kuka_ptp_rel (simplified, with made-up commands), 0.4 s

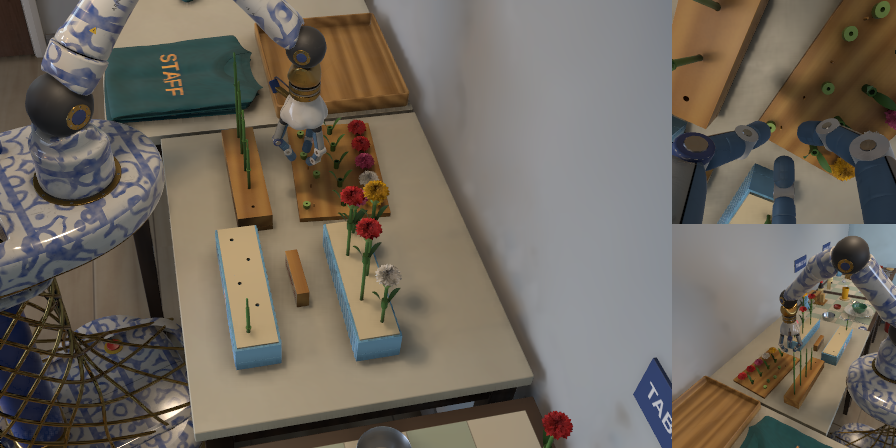R joints -16 37 -42 110 33 46 -23, 477 -121 126, -1 0 -100, 94 -35 -1, 26, tips 0 -21 147, 18 10 147, -18 11 147. Torso joints 566. Base. Camera -184 -1195 1225, 40 57 -72, 84 -54 4

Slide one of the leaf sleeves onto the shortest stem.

PTP_REL {A1 -3.52, A2 9.05, A3 2.51, A4 -13.52, A5 1.77, A6 4.78, A7 12.87}
GRIP(26.3)
